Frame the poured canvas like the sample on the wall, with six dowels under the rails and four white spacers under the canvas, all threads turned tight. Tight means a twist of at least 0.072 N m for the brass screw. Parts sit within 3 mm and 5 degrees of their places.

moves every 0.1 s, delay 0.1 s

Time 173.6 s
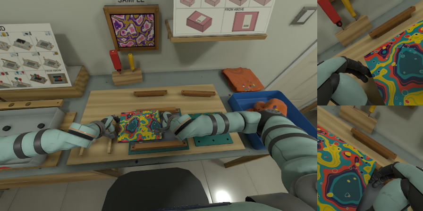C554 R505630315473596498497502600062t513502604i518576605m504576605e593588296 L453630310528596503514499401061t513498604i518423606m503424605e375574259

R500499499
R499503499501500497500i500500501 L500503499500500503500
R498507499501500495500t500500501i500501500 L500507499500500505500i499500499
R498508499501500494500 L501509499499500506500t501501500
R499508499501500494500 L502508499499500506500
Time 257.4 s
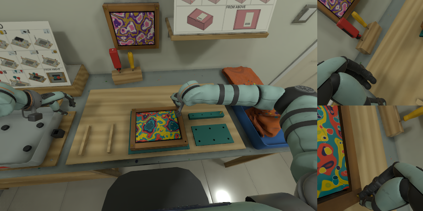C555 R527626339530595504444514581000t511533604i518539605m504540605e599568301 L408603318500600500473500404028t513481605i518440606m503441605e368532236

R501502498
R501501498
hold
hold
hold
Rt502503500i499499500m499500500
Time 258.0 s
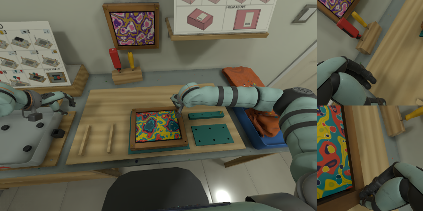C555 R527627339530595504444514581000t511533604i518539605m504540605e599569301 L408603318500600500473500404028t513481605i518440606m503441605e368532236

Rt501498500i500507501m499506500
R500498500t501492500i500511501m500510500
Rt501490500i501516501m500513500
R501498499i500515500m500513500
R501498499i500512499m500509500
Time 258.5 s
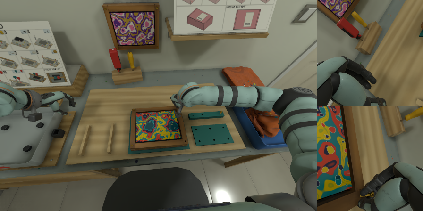C555 R527627339530595504444514581013t512525604i518550606m503552605e599569301 L408603318500600500473500404028t513481605i518440606m503441605e368532236

R500496499m500503500
R499495499i499504499
R499494498i500499500
R499494498m500499500
Ri500497501
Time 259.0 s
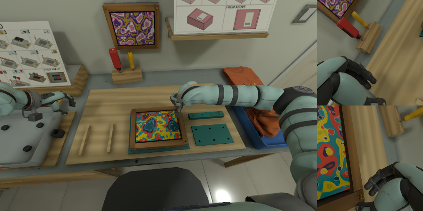C555 R527625338530595504444514581023t513522604i518558605m503557605e599568302 L408603318500600500473500404028t513481605i518440606m503441605e368532236

hold
hold
hold
R501498499
R503496499
R517495497501498501500
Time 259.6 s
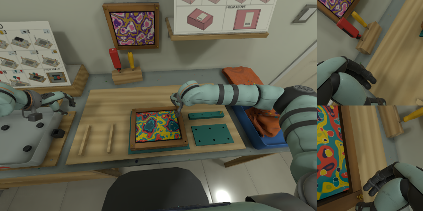C555 R528624338530595505443514581021t513522604i518556606m503556605e599567301 L408603318500600500473500404028t513481605i518440606m503441605e368532236

R532495496501496502500
R543497495501495502500
R548500494501494503500
R549502494501494503500
R549503494500494502500
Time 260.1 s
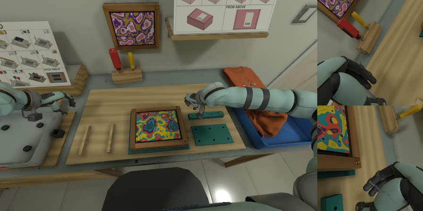C555 R551624336525596509435510575021t513522604i518556606m503556605e618560285 L408603318500600500473500404028t513481605i518440606m503441605e367532236

R549502494500494503500
R549502494500494503500
R549502494501494503500
R548503495501494503500
R542504495500494502500
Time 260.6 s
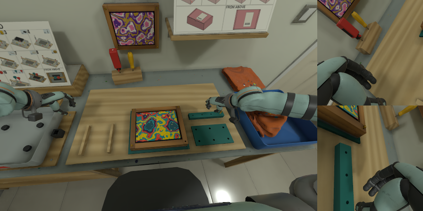C555 R577626333518597513426505567021t513522604i518556606m503556605e629547267 L408603319500600500473500404028t513481605i518440606m503441605e367532236

R534504496500495502500
R520503498
R506502499
R500501499
hold
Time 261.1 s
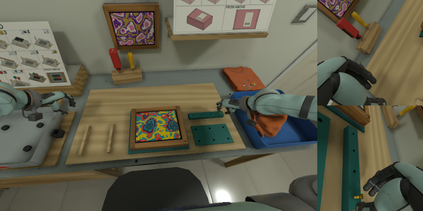C555 R585628333516598513424504565021t513522604i518556606m503556605e630543263 L408603319500600500473500404028t513481605i518440606m503441605e367532236

hold
R500499499501500500500
hold
hold
Re502507497
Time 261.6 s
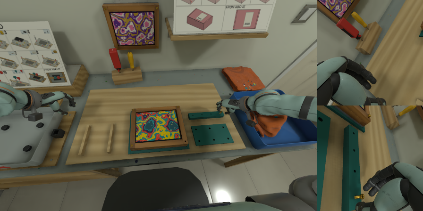C555 R585628333516598514424504565021t513522604i518556606m503556605e630543263 L408603319500600500473500404028t513481605i518440606m503441605e367532236

Re503515493 Le500500501
Re503519492
R500498499e503520491
Re503525489
Re502529488
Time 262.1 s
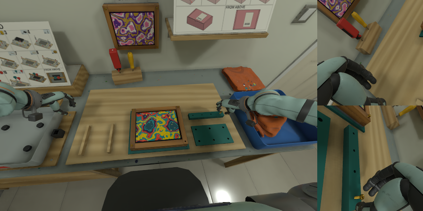C555 R584628333516598514424504565021t513522604i518556606m503556605e632553258 L408603319500600500473500404028t513481605i518440606m503441605e367532236

Re501534485
Re498539486
Re495543485
Re490548486
Re485550488
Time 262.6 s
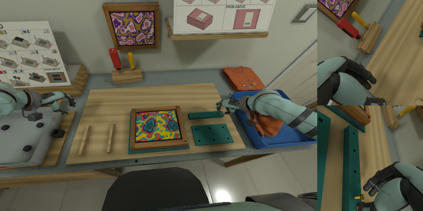C555 R584628333516598514424504564021t513522604i518556606m503556605e630575250 L408603319500600500473500404028t513481605i518440606m503441605e367532236

Re480551490
Re483536495
hold
hold
hold
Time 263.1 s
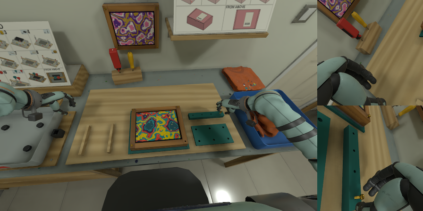C555 R584628333516598514424504565021t513522604i518556606m503556605e625589247 L408603319500600500473500404028t513481605i518440606m503441605e367532236

Re496506500
Re484524499
Re472539499
Re465543501
Re460540504
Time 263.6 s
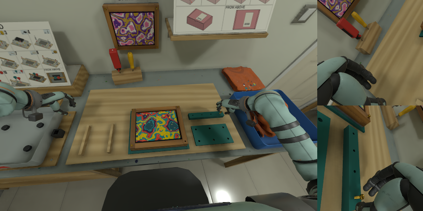C555 R584628333516598514424503564021t513522604i518556606m503556605e614603246 L408603319500600500473500404028t513481605i518440606m503441605e367532236

Re456537508
Re453532511
Re451527514
Ri500499500e449522518
R499501500t500505500i500494500m500496500e460514515
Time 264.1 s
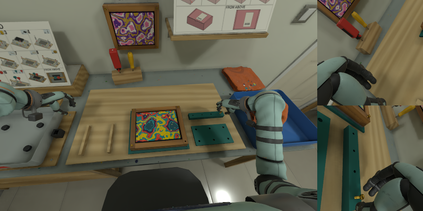C555 R585628333516598514424503564021t513522604i518556606m503556605e589620252 L408603319500600500473500404028t513481605i518440606m503441605e367532236

R499505501e478506507
R499507501i500494500m500496500e490503502
R500507499t500504500i500494500m500496500e495502499
R501505499t500504500i500494500m500496500e497501499
R500502500t500504500i500493499m500495500
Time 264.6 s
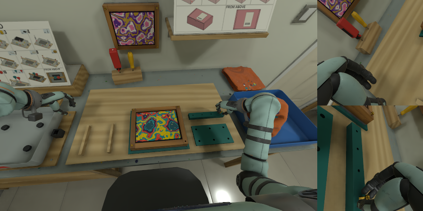C555 R584632333516598514424504565006t513529604i518546606m503549605e582622253 L408603319500600500473500404028t513481605i518440606m503441605e367532236

R500501499t500504500m500495500
Rt500505500m500495500
Rt500505500i500499500m500495500
Rm500498500
R501494500t500504498i500497499m500499499
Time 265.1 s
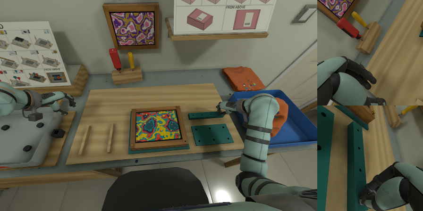C555 R584633333516598514424504565000t513534605i518542605m503544606e582622252 L408603319500600500473500404028t513481605i518440606m503441605e367532236

R500488500t500505498i500496499
R500484499t500505498i500496499m500498499
R500482499
R491486494500496500500e505498503
R478492486500490500500t501504499i499497499e500501496
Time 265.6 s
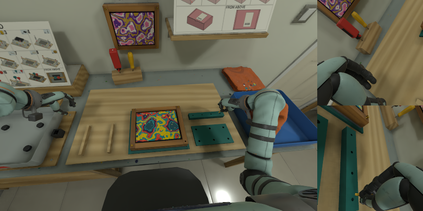C555 R582626332516598514422504563000t512535604i518541605m503543605e585621254 L408603319500600500473500404028t513481605i518440606m503441605e367532236

R467495480500486500500e499502492
R462494477500484500500e500502491
R461495474499483501500t502505499m501499500e501501490
R462495473499482501500e501501490
R462495471500482501500e501501491
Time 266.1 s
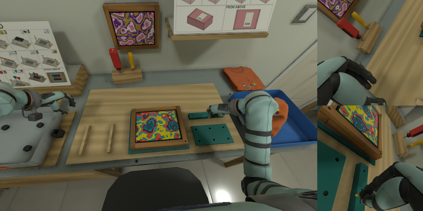C555 R560623319512597519406504534000t512535604i518541605m504543605e585622249 L408603319500600500473500404028t513481605i518440606m503441605e367532236

R461495469500483501500m500498499e501501491
R462495468499483501500e501501493
R463495466499483501500e500501494
R464496466500484501500e498501494
R466497466500484501500e497502495
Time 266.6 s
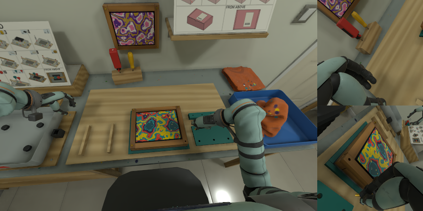C555 R540621301505597522400504504000t512535605i518541605m504543605e585623244 L408603319500600500473500404028t513481605i518440606m503441605e368532236

R473497472499487501500e496501497
R483498480498492501500e488504497
R489500486497494500500e448513490
R493501494500496500500e433514488
R495499500e460505493
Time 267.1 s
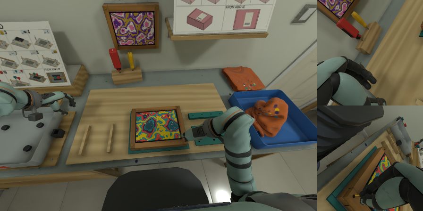C555 R532621294502598521400504491000t512535605i518541605m504543605e567627240 L408603319500600500473500404028t513481605i518440606m503441605e367532237

Re489501499
hold
hold
hold
hold
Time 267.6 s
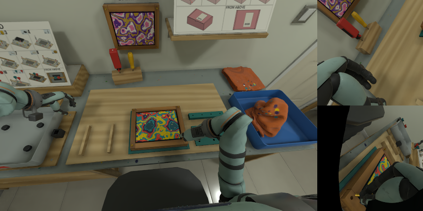C555 R531621294502598521400504491000t512535605i518541605m504543605e564627240 L408603319500600500473500404028t513481605i518440606m503441605e367532237

hold
hold
hold
R502499499501496499500
R502499498501491498500e520498509
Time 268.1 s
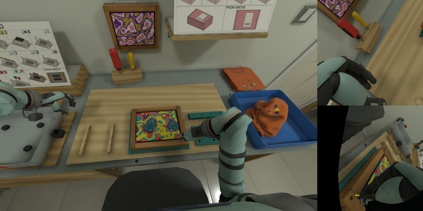C555 R532621294502598522401505489000t512535605i518541605m504543605e566627240 L408603319500600500473500404028t513481605i518440606m503441605e368532237

R503499498502488498500e527496512
R504500499502486498500
R503500499502485497500e525494514
R502499498503486497500e525492515
R503499498503486497500
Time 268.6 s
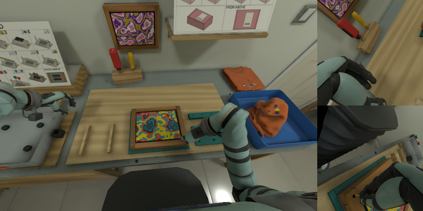C555 R532621293502596526407511465000t512535605i518541605m504543605e580624247 L408603319500600500473500404028t513481605i518440606m503441605e368532236

R503500499502486497500e521491514
R502499499502488497500e520490514
R502499499502490498500e516491511
R502499499
hold
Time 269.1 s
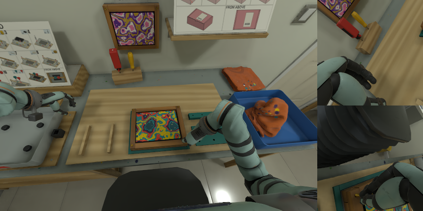C555 R533622293501595530417517448000t512535605i518541605m504543605e589620253 L408603319500600500473500404028t513481605i518440606m503441605e367532236

hold
R499500500500500500500
R498501500500500499500e503498505
R499501500e506496506
R500500500e504497503
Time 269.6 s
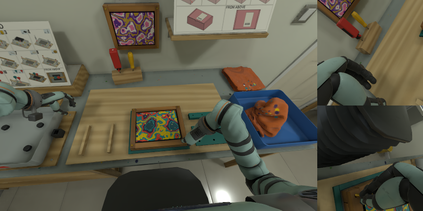C555 R533622294502596530417518448000t512535605i518541605m504543605e590619254 L408603319500600500473500404028t513481605i518440606m503441605e368532236

R500500500e502498502
R500501499e503498501
R500501499e503498500
R501502499e503498499
R502505498e500501495
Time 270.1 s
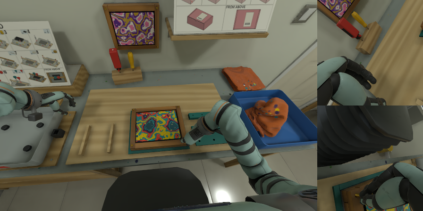C555 R532624294502595530417518448000t512535605i518541605m504543605e592618254 L408603319500600500473500404028t513481605i518440606m503441605e368532236

R501506498e496504492
R501504499e495503494
R501503499e496502496
R500502499e497502497
R500502499e497501498
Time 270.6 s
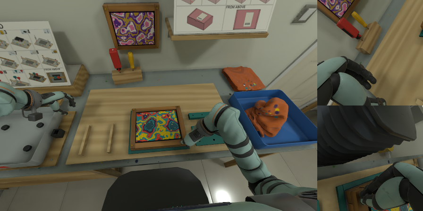C555 R532626294501595530417517448000t512535605i518541605m504543605e590619251 L408603319500600500473500404028t513481605i518440606m503441605e368532236

Re498501499
hold
hold
hold
R501498500t502504499i500498500m500499500
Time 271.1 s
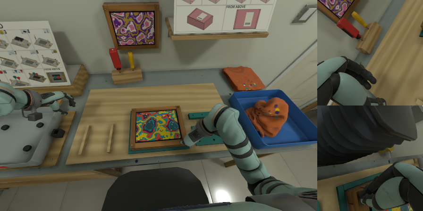C555 R532627293501595530417517448000t512535605i518541605m504543605e590620251 L408603319500600500473500404028t513481605i518440606m503441605e368532236

Rt501497500i500505501m500505501
R501498499t501490500i501512500m500509500
Rt501488500i500514501m500513501
Ri500513499m500511499
Ri500511499m500508500
